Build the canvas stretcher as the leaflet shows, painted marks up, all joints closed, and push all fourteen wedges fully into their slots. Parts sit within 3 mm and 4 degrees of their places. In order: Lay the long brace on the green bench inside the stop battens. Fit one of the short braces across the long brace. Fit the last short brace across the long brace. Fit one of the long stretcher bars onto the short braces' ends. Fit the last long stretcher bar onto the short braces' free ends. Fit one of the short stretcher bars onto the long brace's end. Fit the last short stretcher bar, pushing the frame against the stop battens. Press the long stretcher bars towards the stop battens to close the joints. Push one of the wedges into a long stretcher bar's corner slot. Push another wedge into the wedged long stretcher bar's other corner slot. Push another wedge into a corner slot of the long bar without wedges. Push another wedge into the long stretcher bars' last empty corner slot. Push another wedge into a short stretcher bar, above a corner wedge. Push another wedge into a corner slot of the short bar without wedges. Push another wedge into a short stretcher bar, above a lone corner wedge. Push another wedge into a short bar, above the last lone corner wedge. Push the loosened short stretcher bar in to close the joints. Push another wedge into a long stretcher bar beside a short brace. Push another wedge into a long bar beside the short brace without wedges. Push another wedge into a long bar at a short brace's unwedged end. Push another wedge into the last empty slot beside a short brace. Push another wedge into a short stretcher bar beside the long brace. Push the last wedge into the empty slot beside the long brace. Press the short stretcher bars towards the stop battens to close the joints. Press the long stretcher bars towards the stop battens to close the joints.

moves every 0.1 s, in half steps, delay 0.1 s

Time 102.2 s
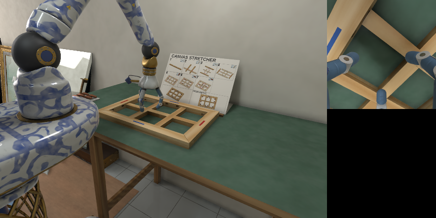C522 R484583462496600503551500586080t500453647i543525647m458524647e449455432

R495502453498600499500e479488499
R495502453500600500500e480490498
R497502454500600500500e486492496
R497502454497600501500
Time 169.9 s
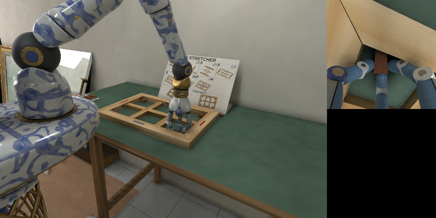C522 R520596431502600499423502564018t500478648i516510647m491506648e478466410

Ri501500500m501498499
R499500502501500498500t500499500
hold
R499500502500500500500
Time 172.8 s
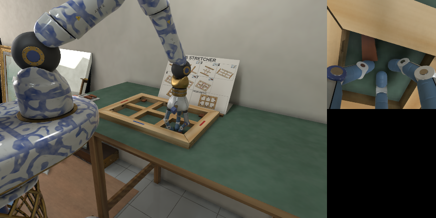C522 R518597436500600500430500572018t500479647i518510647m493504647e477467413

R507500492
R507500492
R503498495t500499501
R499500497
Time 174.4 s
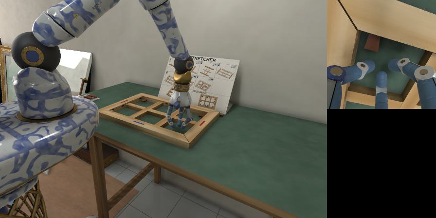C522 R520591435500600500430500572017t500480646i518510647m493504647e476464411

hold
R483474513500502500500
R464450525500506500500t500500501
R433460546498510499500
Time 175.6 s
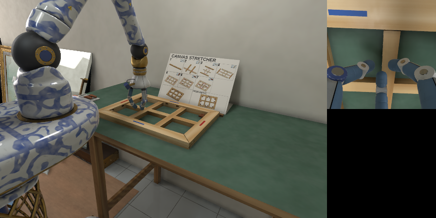C522 R469584469501600500453501588017t500480647i518510647m493504647e444453433

R385500581500518500500
R386500579500520500500
R386502579500520500500
R385502581500518500500
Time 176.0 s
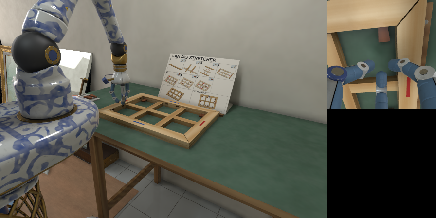C522 R447584483501600499465501594017t500480647i518510647m493504647e432454440

R388502580500518500500
R388500580500518500500
R386500579502518501500
R386502579503518499500
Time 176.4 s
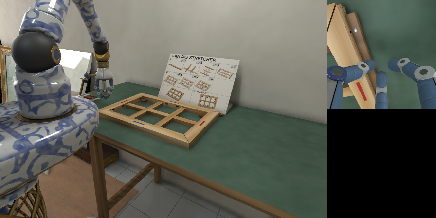C522 R419584502501600499480501598017t500480647i518510647m493504647e413460450

R388502580501520498500
R385502581500520500500
R389502578502518501500e434552526
R404502569503514499500
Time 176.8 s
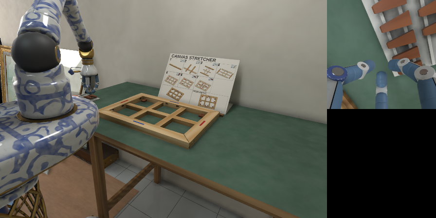C522 R395584518501600498495502600017t500480647i518510647m493504647e398471456

R417502558503512499500
R430506552502512501500
R441510544502510501500
R465510528502506501500
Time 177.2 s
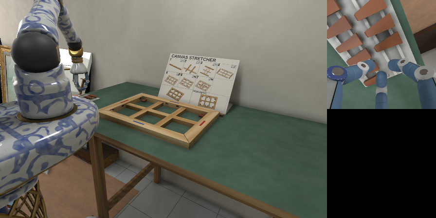C522 R379585529502600498503501600017t500480647i518510647m493504647e390482461

hold
R501500503
hold
R498502503i503502500m493504500
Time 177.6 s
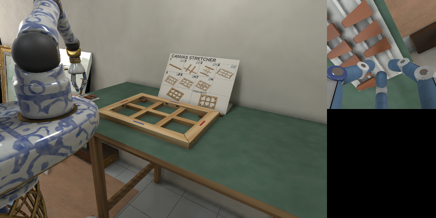C522 R377585530501600499505501600017t500480647i518510647m493504647e389483461

hold
R501502503m493504500
Rm493504499
Rm492504499
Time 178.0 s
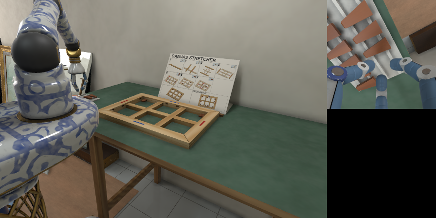C522 R377585530501600499504501600025t500479647i521512647m485509646e389483461

Rm491505500
Rt500500499m489506501
hold
hold
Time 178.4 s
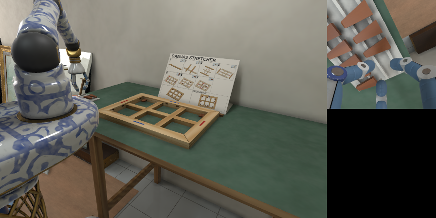C522 R377585530501600499504501600034t500480646i521512647m474515647e389483461

hold
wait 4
R500504504
hold
hold
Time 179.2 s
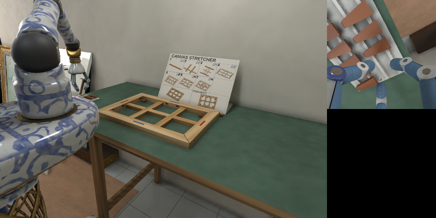C522 R377585530501600499504501600035t500479646i521512647m472516647e389484461

hold
R485510494498500499500
R472522488
R470532487
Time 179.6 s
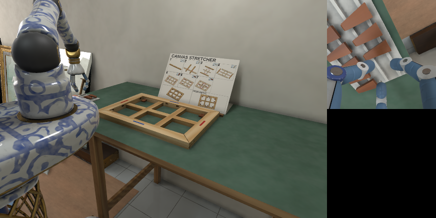C522 R374587529502600499504501600035t500479646i521512647m472516647e388484461

R476534490
R486530496
R496522500
R499516502
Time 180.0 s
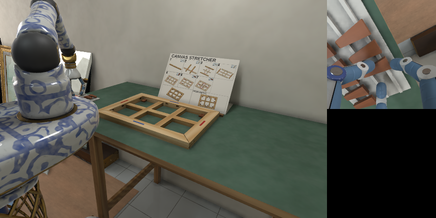C522 R371593527502600498504501600035t500479646i521512647m472516647e386487461

R500510504
R500504504
hold
hold
Rt500503500i492496501m508496501
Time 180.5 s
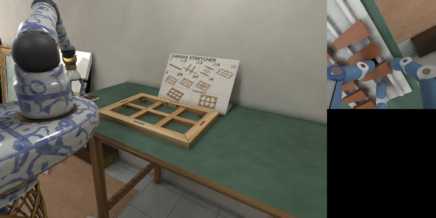C522 R371594527502600499504501600035t500479646i521512647m472516647e386488462

hold
Ri492496500m509495501
Ri492496498m510494499
hold
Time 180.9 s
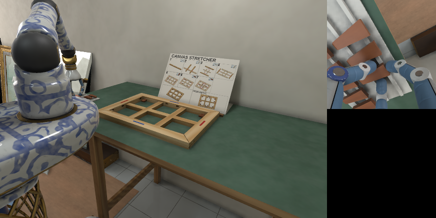C522 R371594527502600499504501600020t500482646i513507648m481511648e386488462

Ri495497499m507496498
Rt500502500i493496498m509494497
Rt500504500i491495497m511493495
Rt500506500i489495496m513492494
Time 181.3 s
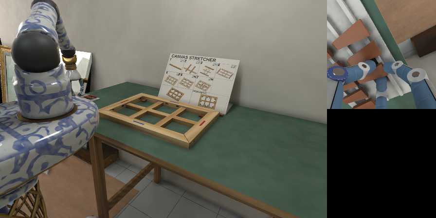C522 R371594527502600499504501600017t500481647i511505648m484509648e386488462

Rt500508498i488495494m515491492
Rt500509497i487496493
Rt500510494i487497493
R501500503t500499499i500501500m501499499
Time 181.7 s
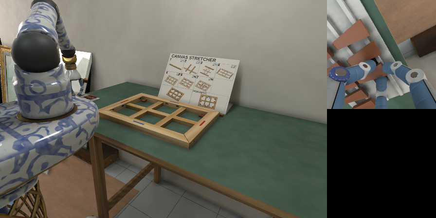C522 R371594527501600499504501600015t500481648i510505648m485509648e386488462

R508472502500494500500t500499499
R522444499500484500500t500500499i500499500m501499499
R555452493500458500500t500502499
R590476488497432501500t500502499
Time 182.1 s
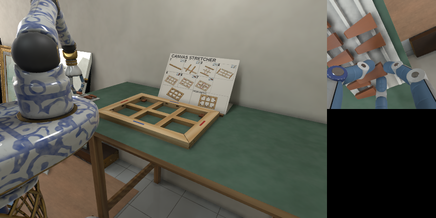C522 R377585526502600500489501599018t500480647i511506648m484509648e390480460

R615492487496416500500t500501499
R625498485497408501500
R626502484497404501500
R629502483496404500500
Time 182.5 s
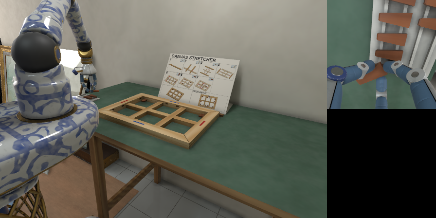C522 R400584523502600500436501577018t500479647i511505648m484509648e403474459

R627502482497404498500
R627502482498404499500
R627502482497404501500
R626502484497404501500
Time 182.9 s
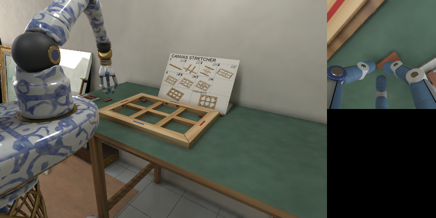C522 R431584519503600501400503507016t500480646i510505648m485508647e430470456

R626502484498404499500
R627502482498404499500
R621502483500410500500
R613502486500416500500e578518467
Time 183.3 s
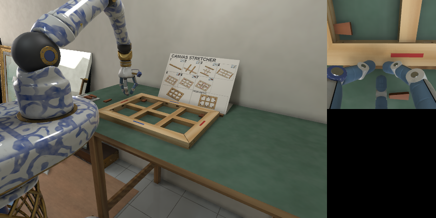C522 R455584515502600502415503447016t500480646i510505648m485508647e445471451

R600506487500424500500e566522471
R585510490500434500500
R560530493500454500500
R534546497501474498500
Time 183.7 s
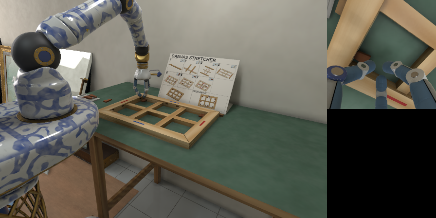C522 R476586513501600504453504412016t500480646i510505648m485508647e461476445

R513534501501488498500
R503512502
R499502502
hold
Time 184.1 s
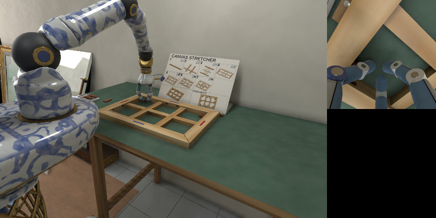C522 R479591512501600504461504408016t500480646i510505648m485508647e464481445

hold
hold
R499468502
R499442502
R499456502
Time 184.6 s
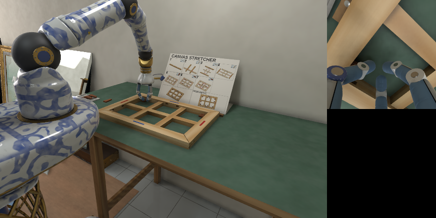C522 R479589512501600504461505408016t500480646i510505648m485508647e464479444

hold
R500500504
hold
hold
